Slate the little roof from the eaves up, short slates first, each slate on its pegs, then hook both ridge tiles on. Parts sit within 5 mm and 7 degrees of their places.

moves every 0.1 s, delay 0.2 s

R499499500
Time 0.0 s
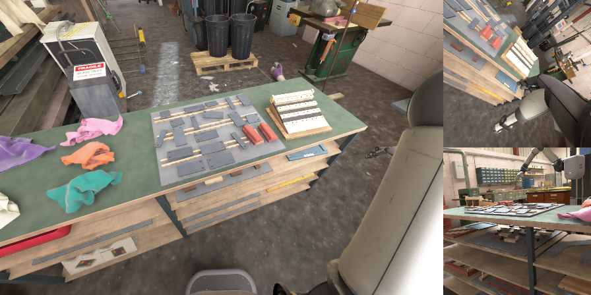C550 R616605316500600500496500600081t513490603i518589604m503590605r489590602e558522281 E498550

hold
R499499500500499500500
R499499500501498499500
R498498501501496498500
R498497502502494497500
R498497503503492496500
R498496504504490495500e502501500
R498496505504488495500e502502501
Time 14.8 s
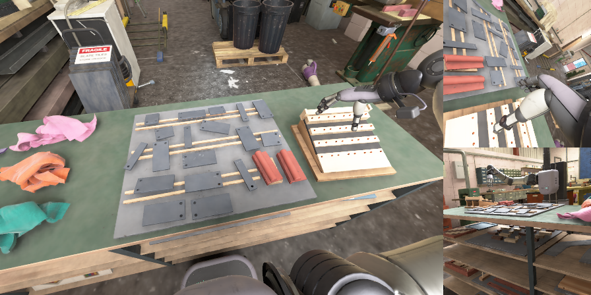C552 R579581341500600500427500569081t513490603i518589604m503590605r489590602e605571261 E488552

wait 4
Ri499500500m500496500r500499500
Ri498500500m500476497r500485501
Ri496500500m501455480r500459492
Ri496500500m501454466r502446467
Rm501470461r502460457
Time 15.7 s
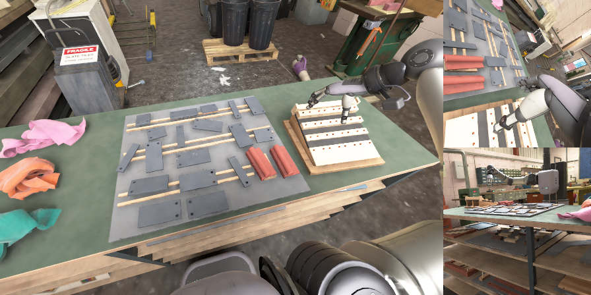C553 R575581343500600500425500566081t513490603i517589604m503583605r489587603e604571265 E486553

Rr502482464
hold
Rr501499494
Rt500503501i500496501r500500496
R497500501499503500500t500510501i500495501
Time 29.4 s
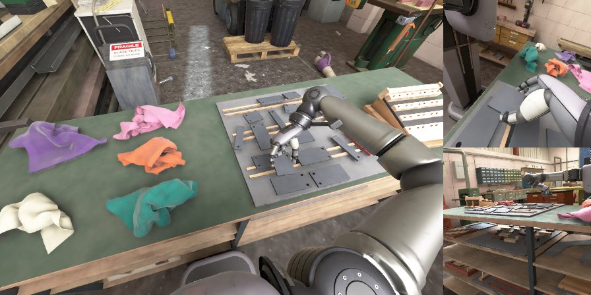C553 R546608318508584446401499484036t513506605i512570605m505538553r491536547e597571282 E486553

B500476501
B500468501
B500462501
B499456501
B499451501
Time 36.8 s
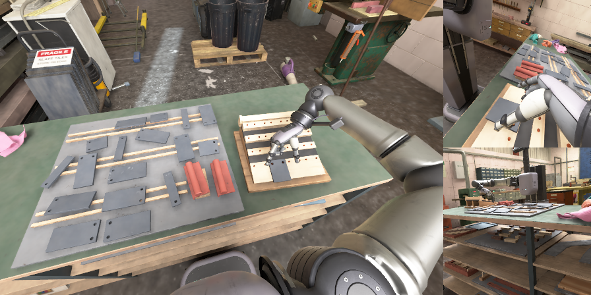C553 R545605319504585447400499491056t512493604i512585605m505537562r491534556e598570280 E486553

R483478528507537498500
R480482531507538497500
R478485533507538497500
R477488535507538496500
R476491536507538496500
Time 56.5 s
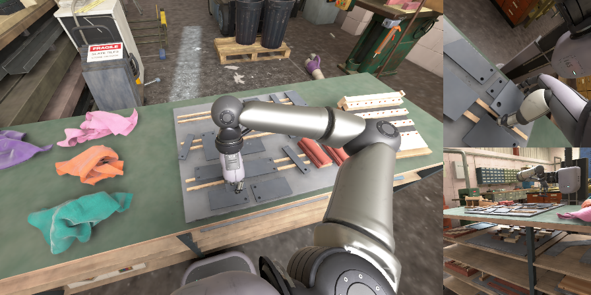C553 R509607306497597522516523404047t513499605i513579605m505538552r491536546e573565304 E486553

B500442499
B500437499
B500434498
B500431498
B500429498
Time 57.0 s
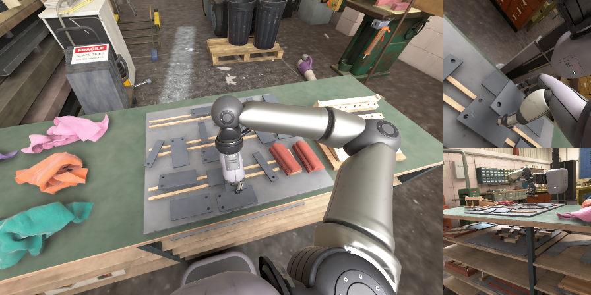C553 R509607306497597522516523404047t513499605i513579605m505538552r491536546e572565304 E486553

B501427499
B501426498
B500425498
B500424498
B500425499
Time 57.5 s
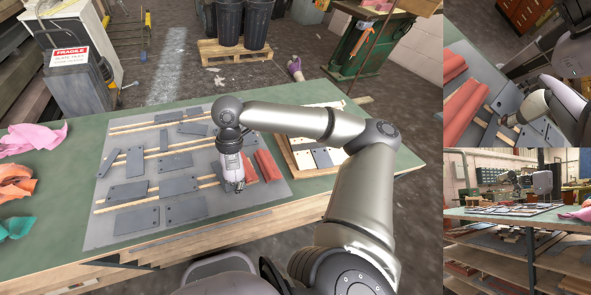C553 R509607306497597522516522404047t513499605i513579605m505538552r491536546e571565303 E486553

B500426498
B500428498
B501430498
B501432499
B500435499
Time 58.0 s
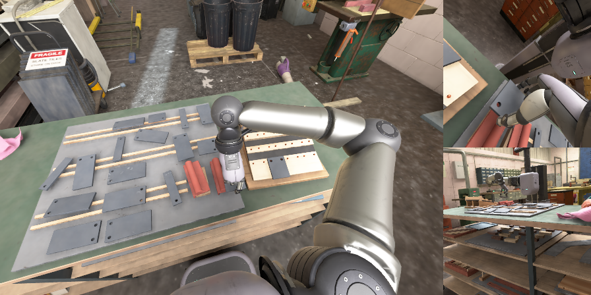C553 R509607306497597522516523404047t513499605i513579605m505538552r491536546e571565303 E486553

B500439499
B500444498
B500448498
B500453499
B500459499
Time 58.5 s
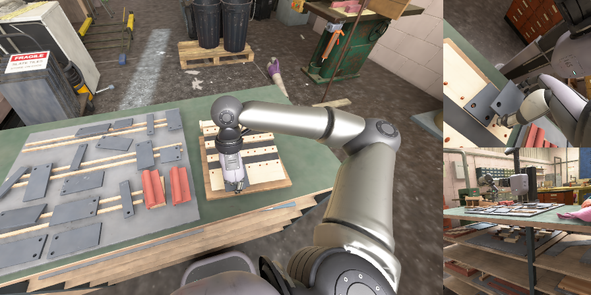C553 R509607305497597522516523404047t513499605i513579605m505538552r491536546e571565304 E486553

B500465499
B500471499
B501476500
B501483500
B500490500
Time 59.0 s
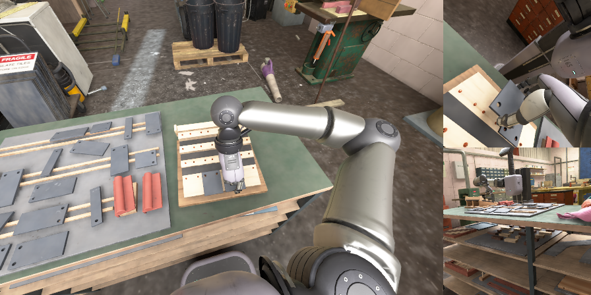C553 R508607305497597522516523404047t513499605i513579605m505538552r491536546e573565304 E486553

hold
hold
hold
hold
hold
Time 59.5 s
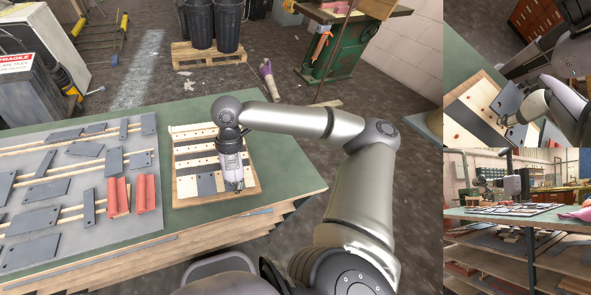C553 R509607306497597522516523404047t513499605i513579605m505538552r491536546e575565305 E486553

hold
hold
R490507502501499498500
R482515504502499496500
R481521506502499495500
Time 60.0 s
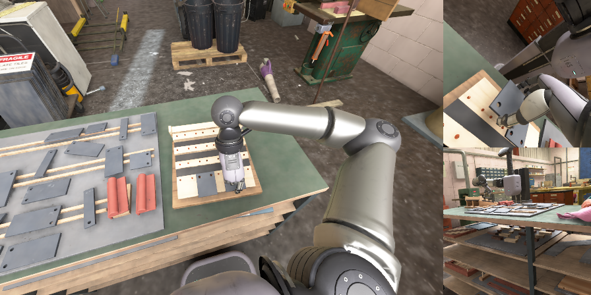C553 R509607306497597522516523404047t513499605i513579605m505538552r491536546e575565304 E486553

R487522506
R494518504
R498513502
R498508501
R498505501
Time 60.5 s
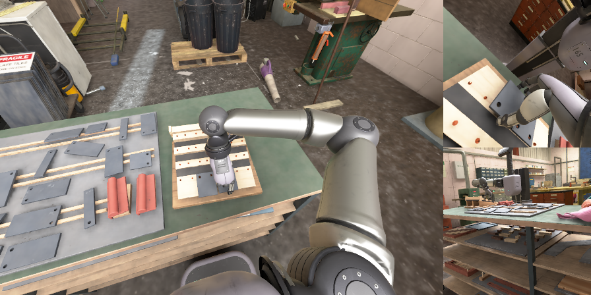C553 R504615308501597524518523404047t513499605i513579605m505538552r491536546e568567308 E486553

hold
R499501499
R499500499
hold
hold
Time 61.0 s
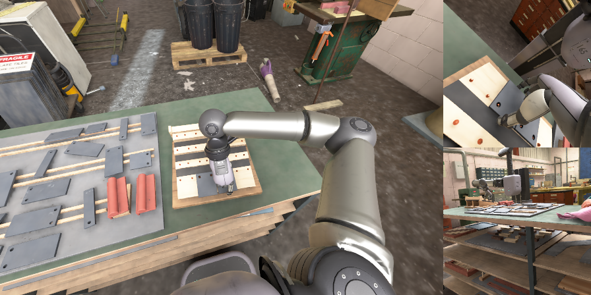C553 R503617308501597524518524405047t513499605i513579605m505538552r491536546e568568308 E486553

Rt500506501i500493501
Rt500499500i500499500
Rt500499500i500502500
Rt500498500i500503500
Rt500497500i500504500
R499499499t500495500i500505500m500499502r500499502
Rm500500505r500499504
Rt500498500i500501500m500500505r500499504
Rm500500505r500499505
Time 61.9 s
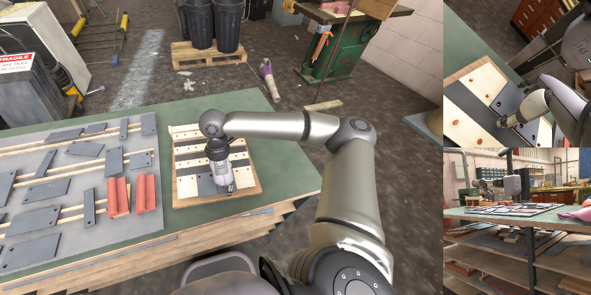C553 R503617308501597524518524405054t513495604i512585605m505538553r491536547e568568308 E486553

Rm500500505r500499505
Rm500499504
R499499499m500499503r500499503
R499497499
R499494498m500500501
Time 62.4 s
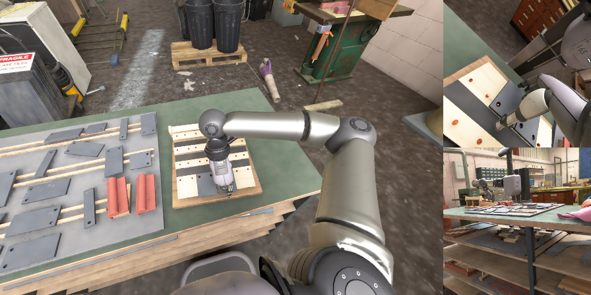C553 R503617308501597524518524405056t512493604i512586605m505537561r492534554e568568308 E486553

R498488498500501500500
R495481497500502500500
R488476499499507501500e492495503
R479474501497514502500e488495505
R468475505496522504500
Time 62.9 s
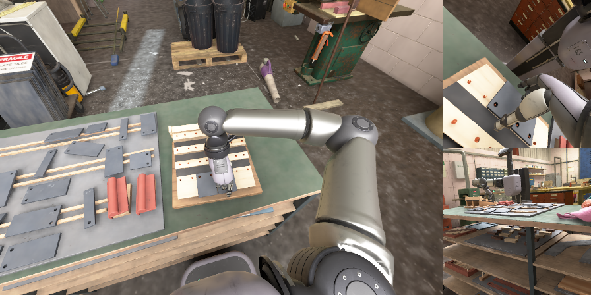C553 R503613308501597524517524404056t512493604i512586605m505537562r492533555e567566309 E486553

R458477510495528505500
R449481514496531506500
R441484517496533507500
R435487520497533508500
R432490522497533508500e462498508
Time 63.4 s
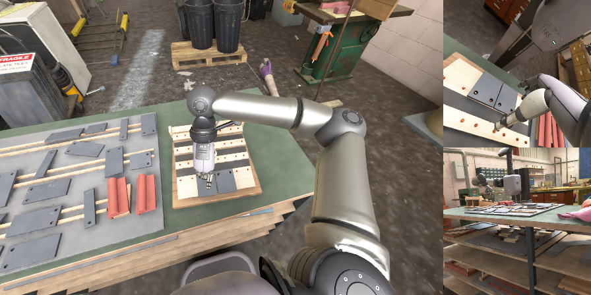C553 R490605311503598518487519403056t512493604i512586605m505537562r492533555e560564311 E486553

R430493523498533509500e460500507
R430496523499533509500e460501505
R430499523500533509500e460500503
R432503522501534509500e462499501
R435508521503535509500e467499499
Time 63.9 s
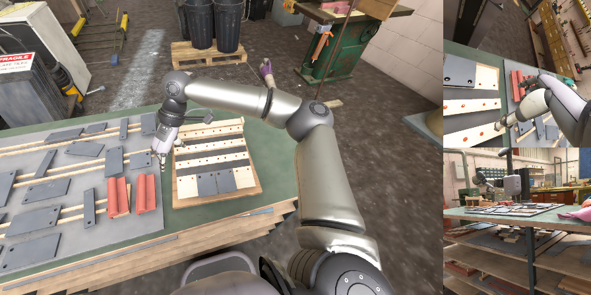C553 R462601320499599514442511419056t512493604i512586605m505537562r492533555e544562314 E486553

R441515519504536509500
R450523516504534509500
R461531512504530508500
R473534508504522506500
R485532504503513504500
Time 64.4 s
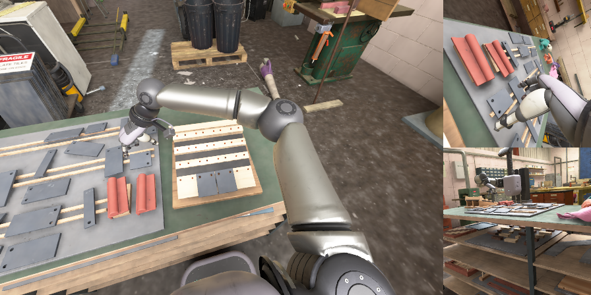C553 R436605329495598517409503458056t512493604i512586605m505537562r492533555e530561314 E486553

R493525501
hold
hold
hold
hold
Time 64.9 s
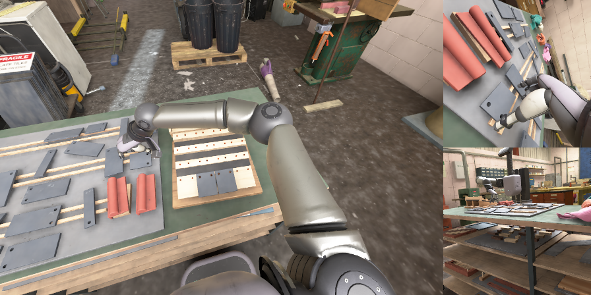C553 R429616331494597521403499477056t512493604i512586605m505537562r492533555e526563314 E486553

R501508499e502507501
R501516499e502510501
R501519498e501511501
R500516498
R500510498
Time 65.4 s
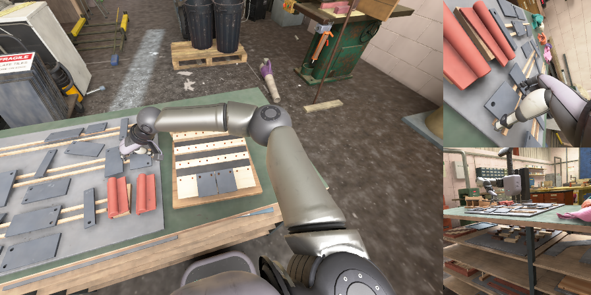C553 R430620331494597522403499477056t512493604i512586605m505537562r492533555e526565314 E486553

R500506499
hold
hold
hold
R499500499
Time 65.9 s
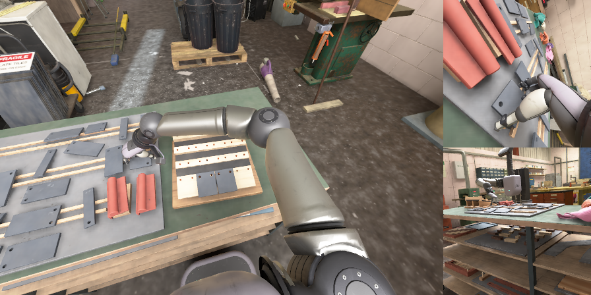C553 R430623331494597522403499477056t512493604i512586605m505537562r492533555e526567314 E486553

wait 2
Rt500506500i500494500
hold
Ri500494500
Rt500499500
Rt500504501i500495501
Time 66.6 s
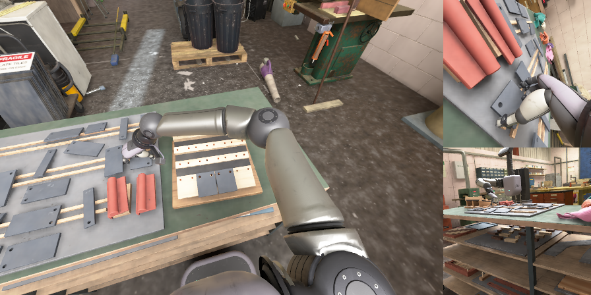C553 R429623331494597522403499477049t513497604i513581605m505537562r492533555e526567314 E486553

Rt500509501i500491501m500500498r500500498
Rt500514501i500488501m500500497
Rr500500497
Rt500513501i501487501m500500497
Rm500500497r500500498
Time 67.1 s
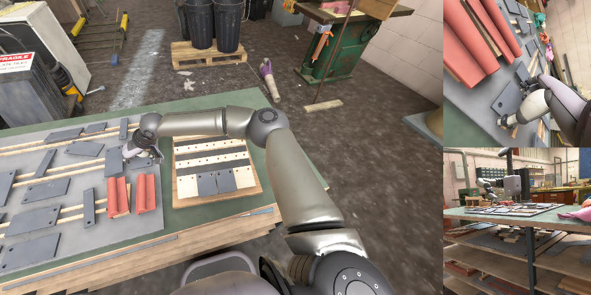C553 R429623331494597522403499477047t513499605i512579605m505537560r492533553e526567314 E486553

Rr500500498
Rm500500497r500500498
R500498499
R500495499m500500498r500500498
R501488499m500500498r500501498
R502480499
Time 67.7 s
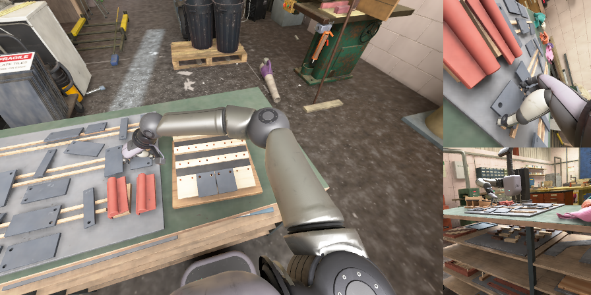C553 R429623331494597522403499477047t513499605i513579605m505537555r492533550e526567314 E486553

R506470497500498500500
R512460496499494499500m500501499r500501498
R522456493499488498500e520488501
R534456491498480496500e525494502
R546462487498474494500e533497501
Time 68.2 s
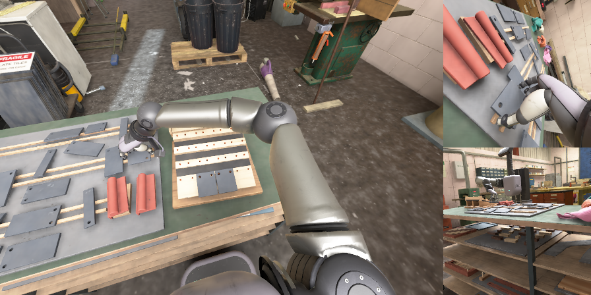C553 R432613330494598521404499473047t513499605i513579605m505537553r492535548e528562314 E486553

R557469484498470493500e537498500
R565477482498468493500e540501499
R570484481499468493500
R573490480499469493500
R574495479500471493500
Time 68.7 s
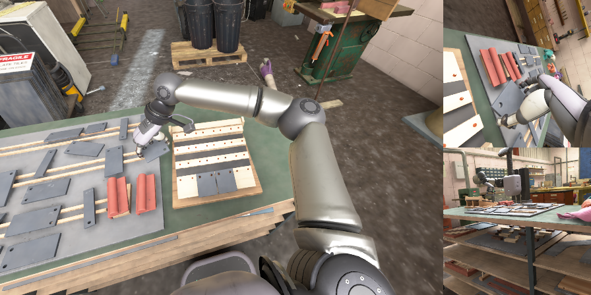C553 R453599325494598517421506439047t513499605i513579605m505538553r492535547e541561314 E486553

R575498479501471493500e548504488
R575501479501471493500e546507486
R574504480502470493500
R573507480502470493500
R571510481503468493500
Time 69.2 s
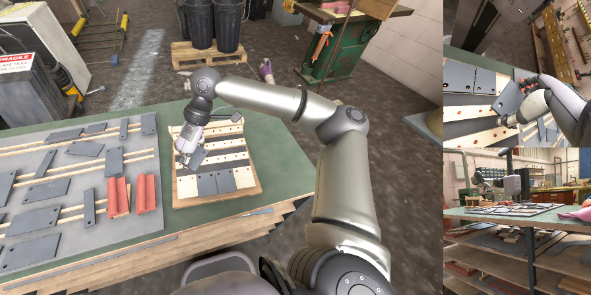C553 R484598316496599516453512412047t512499605i513579605m505538553r492535547e561562311 E486553

R567515483504466493500
R559520486504467493500
R548525491504469494500
R534528495503476495500e518514488
R520527499502485497500
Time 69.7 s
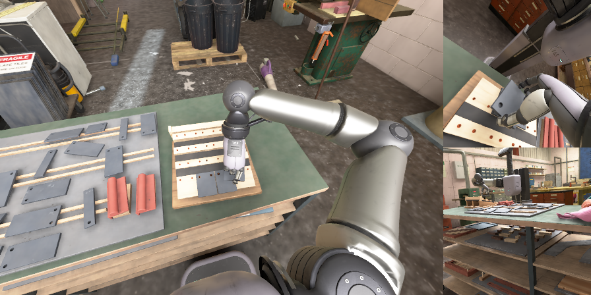C553 R512604310496598520498520402047t512499605i513579605m505538553r492535547e578564302 E486553

R509521501501492498500t502512501i500487501r500501500
R503512501
hold
hold
hold
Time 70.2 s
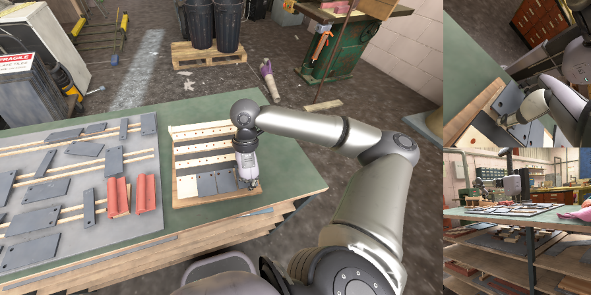C553 R519613310496598521517522404047t514499605i512578605m505538553r492536547e582569299 E486553

R499500501499499501500t499513501
R499501501499498502500
R499504502499498502500
R499507502
R499509502
R499509502
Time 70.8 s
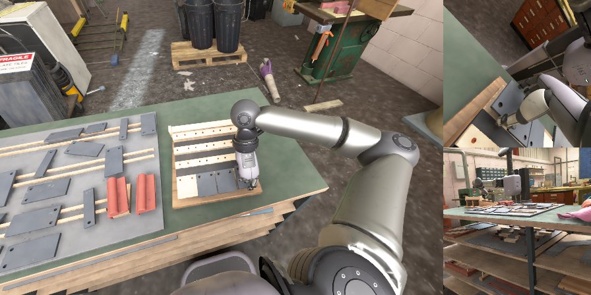C553 R519613310494598520518521404047t513499605i512578605m505538553r492536547e583569299 E486553

R498507501
R498505500
hold
hold
hold
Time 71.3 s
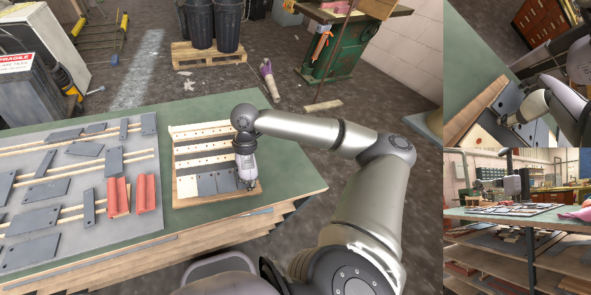C553 R519617311494598520519521404047t513499605i512579605m505538553r492536547e582570299 E486553

R499500500t500509501i501491501
Rt500503500i500497500
R499499500t500499500i500501500
Rt500498500i500502500
Rt500497500i500503500
R499499499t500496500i500503500
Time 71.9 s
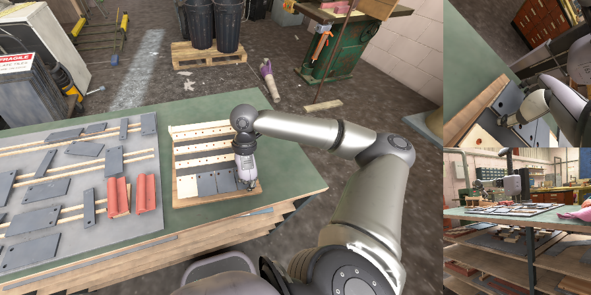C553 R518617311494598520519521404048t513498604i512580605m505538553r492536547e582570299 E486553

hold
Ri500502500m500499503r500499502
Ri500502500m500499506r500499504
Rm500499506r500499504
Rm500500505r500499505
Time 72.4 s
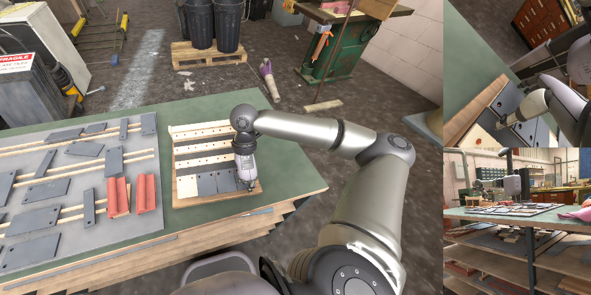C553 R518617311494598520519521404055t513493604i512584605m505538554r492536547e582570299 E486553

Rm500500504r500499504
R499498499r500499504
R499495499
R499492498
R500484497
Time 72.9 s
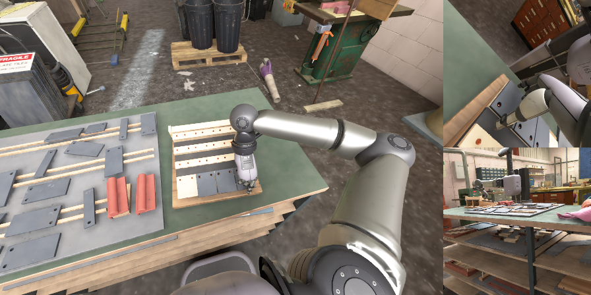C553 R518617311494598520519521404055t513493604i512586605m505537561r492534554e582570299 E486553

R500476496500501500500
R500466498500506500500
R500460501499513499500
R500460507499523498500
R500465511498531496500e500491499
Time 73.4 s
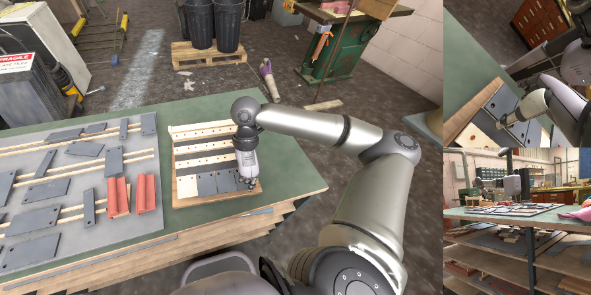C553 R518610310494598520517521404055t513493604i512586605m505537562r492534555e582567299 E486553

R499473515498537496500
R498479518497540496500
R498484521497542496500
R498486523497543496500
R498488526496543497500
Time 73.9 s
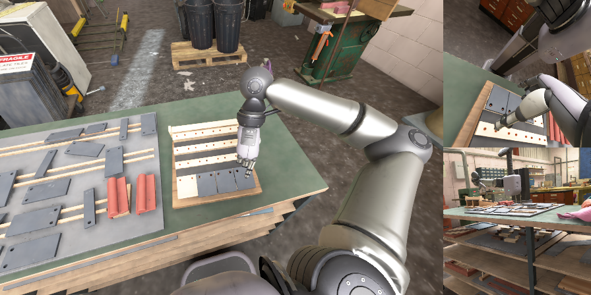C553 R519597315506598518476519405055t513493604i512586605m505537562r492534555e583563298 E486553

R499490528496542498500
R499492531496542498500e500500500
R499493532496542498500e500501500
R499494534496542499500
R500496535495542500500
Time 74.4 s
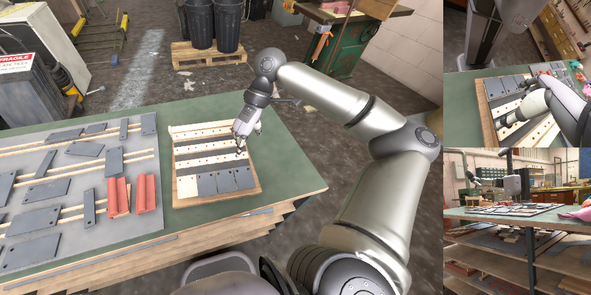C553 R519592326518598504426516435055t513493604i512586605m505537562r492534555e583561297 E486553

R500497537495542501500
R500498538496542501500
R500499538496542502500
R500500539496542502500
R501501539496542503500e500502500
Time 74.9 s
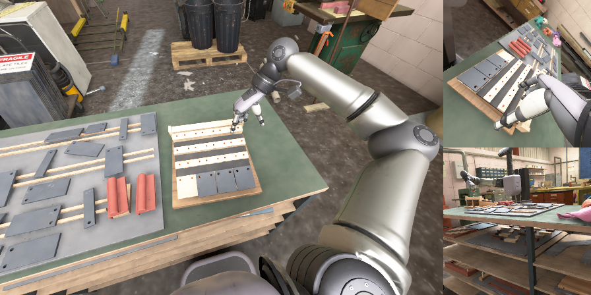C553 R519590340515598486402514489055t513493604i512586605m505537562r492534555e582561298 E486553

R501502540497542503500e499502501
R501503540498542504500e499504502
R501504539498542504500
R501504539498542504500
R501504538499542505500
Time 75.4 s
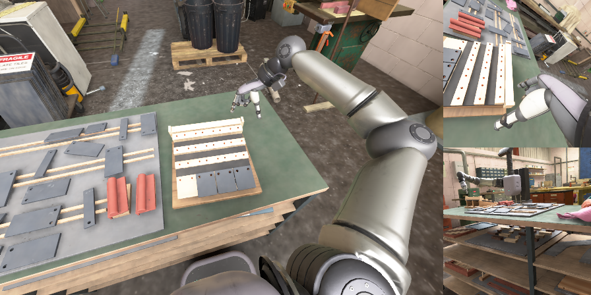C553 R519591357499597476412511547055t513493604i512586605m505537562r492534555e582561298 E486553

R501504538499542505500
R501506537500542505500
R501506536501542505500
R500507534501542505500e492497505
R500507533502542505500e490496506
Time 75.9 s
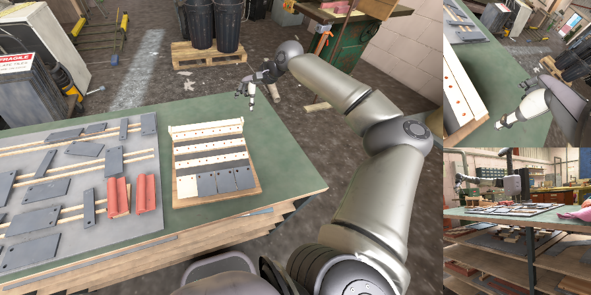C553 R519593373479596480454508588055t513493604i512586605m505537562r492534555e580560299 E486553

R500507531502543505500e486496509
R500508530503543505500e483496511
R499509528504543505500
R499510526504543504500
R498510525505543504500
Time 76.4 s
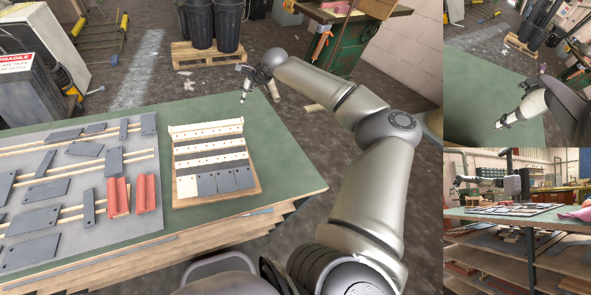C553 R519597388465594499512505599055t513493604i512586605m505537562r492534555e575558302 E486553

R498510523505543503500
R498512521505543503500
R498514519505543502500e453506518
R497516517506542501500e449513517
R497520515505539500500
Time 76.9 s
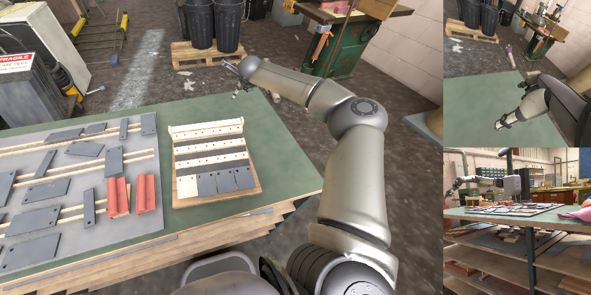C553 R519601399468591526567502574055t513493604i512586605m505537562r492534555e562556309 E486553

R497523513505533500500
R498524509504523500500
R498522505503514500500
R499515501
hold
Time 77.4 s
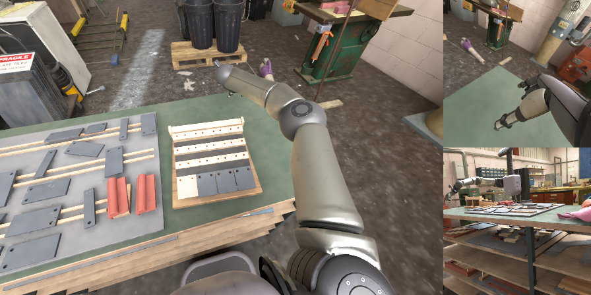C553 R519610407486589544595500531055t513493604i512586605m505537562r492534555e541563315 E486553

hold
hold
hold
B500502500
B500507500
B500514500
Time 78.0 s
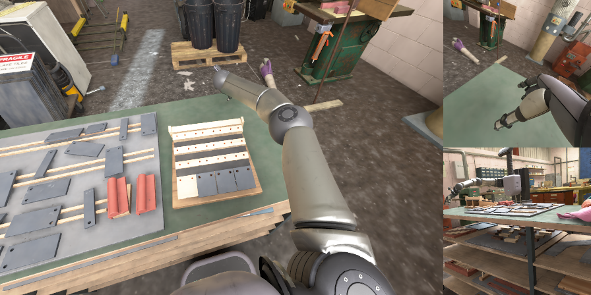C553 R519614407489588546597499525055t513493604i512586605m505537562r492534555e538566315 E486553

R498498499 B500522500
B500530501
B500537501
B501543501
B501549501
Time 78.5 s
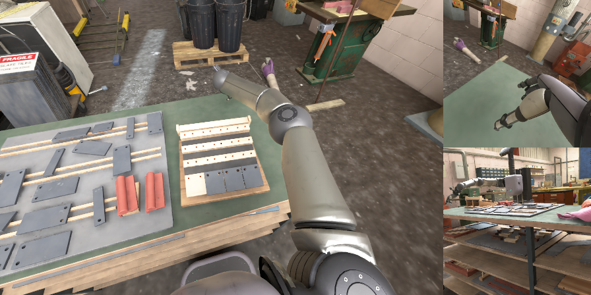C553 R519614407488588546597499525055t513493604i512586605m505537562r492534555e537566315 E486553

B501555501
B500560501
B500564501
B500568501
B501571501
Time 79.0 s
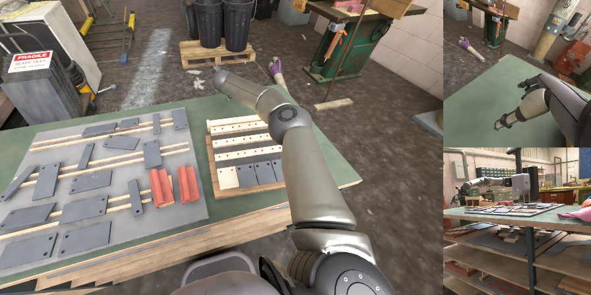C553 R519614407489588546597499525055t513493604i512586605m505537562r492534555e537566315 E486553

B501573501
B501574501
B500574501
B500573501
B500572501
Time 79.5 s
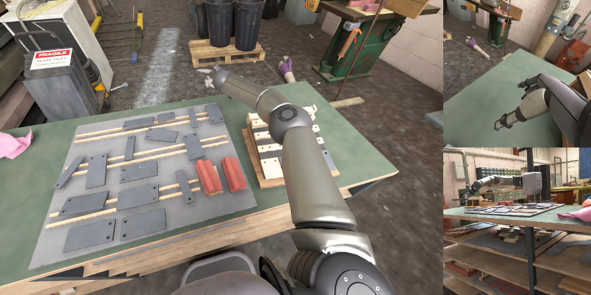C553 R519614407489588546597499525055t513493604i512586605m505537562r492534555e537566315 E486553

B501571501
B501568502
B501564502
B500560501
B500555500
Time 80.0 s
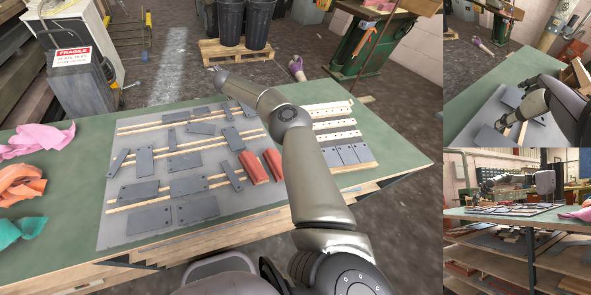C553 R519614408489588546597499525055t513493604i512586605m505537562r492534555e538566315 E486553

B500550501
B501544501
B501537501
B500530500
B500522500
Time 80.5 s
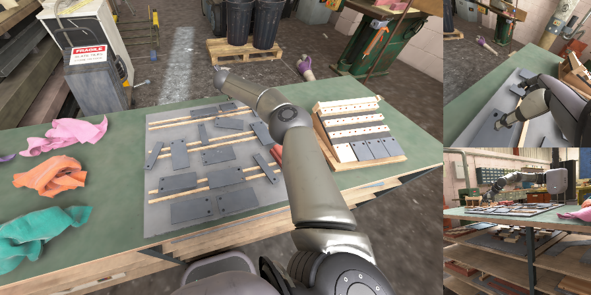C553 R520614408489588546597499525055t513493604i512586605m505537562r492534555e538566315 E486553

B500515500
B500507500
hold
hold
hold
